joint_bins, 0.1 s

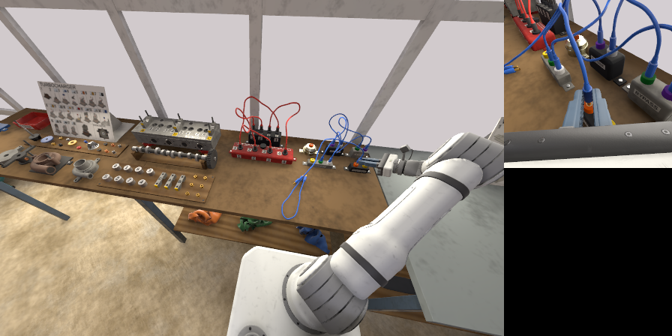R joints 43 56 81 65 81 -137, 627 -262 76, 47 78 -41, 86 -52 0, 12. Torso joints 495. Base. Head 10 50. Camera 0 163 672, 63 11 -77, 17 -98 0

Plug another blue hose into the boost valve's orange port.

128 129 128 128 128 127 21 128 128 128 128 128 128
